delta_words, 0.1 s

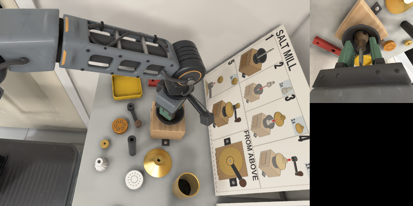R 85 500 267, 0 100 0, -61 0 -79, 35. Camera 1380, 7 87 49, 100 -8 0

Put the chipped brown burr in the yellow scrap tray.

R right 1 close 35
